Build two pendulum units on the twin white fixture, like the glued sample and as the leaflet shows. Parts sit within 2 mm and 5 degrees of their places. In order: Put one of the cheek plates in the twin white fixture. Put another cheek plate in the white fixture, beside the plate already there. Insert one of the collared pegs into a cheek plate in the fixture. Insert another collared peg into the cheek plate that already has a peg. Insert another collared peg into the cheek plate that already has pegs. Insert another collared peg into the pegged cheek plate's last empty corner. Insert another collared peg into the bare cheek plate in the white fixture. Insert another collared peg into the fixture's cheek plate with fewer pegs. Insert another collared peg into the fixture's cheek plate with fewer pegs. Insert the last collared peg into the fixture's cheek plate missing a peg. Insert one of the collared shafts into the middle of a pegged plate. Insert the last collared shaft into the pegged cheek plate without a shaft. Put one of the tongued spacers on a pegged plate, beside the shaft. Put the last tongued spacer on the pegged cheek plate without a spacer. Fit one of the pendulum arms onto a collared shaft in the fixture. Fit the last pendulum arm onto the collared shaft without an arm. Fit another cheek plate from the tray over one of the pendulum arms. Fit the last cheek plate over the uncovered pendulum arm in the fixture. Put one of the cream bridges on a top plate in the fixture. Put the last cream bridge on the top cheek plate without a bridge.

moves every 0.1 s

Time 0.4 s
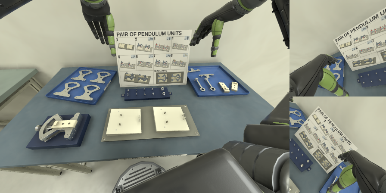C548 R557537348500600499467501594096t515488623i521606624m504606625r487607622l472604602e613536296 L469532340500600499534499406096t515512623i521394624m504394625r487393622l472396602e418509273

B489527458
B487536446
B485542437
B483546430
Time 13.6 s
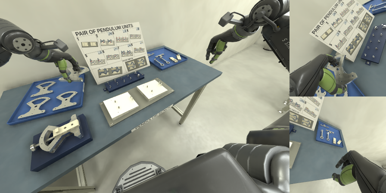C548 R580555362500600500492500600009t515530625i515563625m506543574r490540566l478539559e621545286 L416567345495600503502503400067t515495624i524413626m507413625r490457556l478458551e381537254

L554496476500516501500e504494504
L556496480499517502500e508493510
L557497484499517502500e513494517
L557496488499517501500e517494521
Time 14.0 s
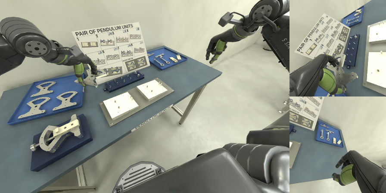C548 R580555362500600500492500600009t515530625i515563625m506543574r490540566l478539559e621545286 L440566337493600503478502403067t515495624i524413626m507413625r490457556l478458551e384534258

L557496492499517501500e521494524
L557495496500517502500e527491527
L557495501500517502500
L557495505500517502500
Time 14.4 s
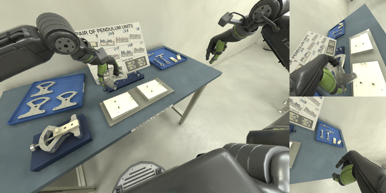C548 R580555362500600500492500600009t515530625i515563625m506543574r490540566l478539559e621545286 L464564336491599504454500411067t515495624i524413626m507413625r490457556l478458551e395531269

L557496509499517502500
L556496512499517502500
L555496513499517502500e547497525
L554497514500516502500e550497522
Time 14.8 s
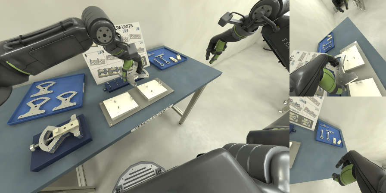C548 R580555362500600500492500600009t515530625i515563625m506543574r490540566l478539559e621545286 L489563341488599504433495426067t515495624i524413626m507413625r490457556l478458551e414530282

L550503513500515502500e548502518
L540515511499513501500e540503513
L526526510500509500500e525507508
L510533507501505500500e511513506
